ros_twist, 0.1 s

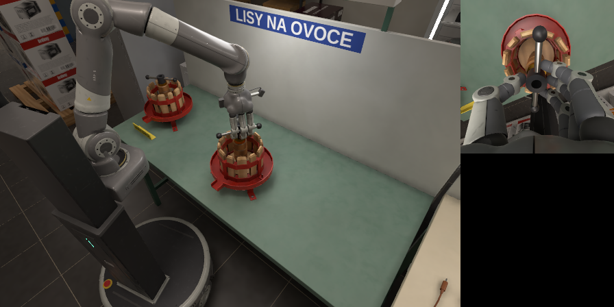R 363 -386 264, -1 -1 -100, -75 -67 2, 39, tips 0 -34 176, 30 14 178, 0 28 178, -30 13 179. Base. Camera -355 -732 926, 62 34 -70, 42 -91 -7

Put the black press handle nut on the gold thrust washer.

twist: {linear: {x: 0.000, y: 0.000, z: 0.000}, angular: {x: 0.00, y: 0.00, z: 0.00}}
gripper: {position: 0.057}
thumb: {thumb_x: 0.000, thumb_y: -0.096, thumb_z: 0.000}
index: {index_x: 0.000, index_y: 0.167, index_z: -0.001}
middle: {middle_x: 0.000, middle_y: 0.088, middle_z: 0.000}
ring: {ring_x: 0.000, ring_y: 0.117, ring_z: -0.010}
cmd_vel: {linear: {x: 0.000, y: 0.000}, angular: {z: 0.00}}
